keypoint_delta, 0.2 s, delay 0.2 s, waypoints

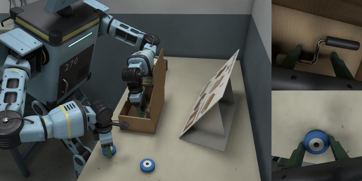R -172 754 687, -1 100 0, 20 0 -98, 56. L -19 747 925, 20 98 -5, -26 1 -96, 70. Base. Camera 771, -4 56 83, 100 8 0

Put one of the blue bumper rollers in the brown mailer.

R503469503502500489498500509 L500462500500500499501500499 B499500500
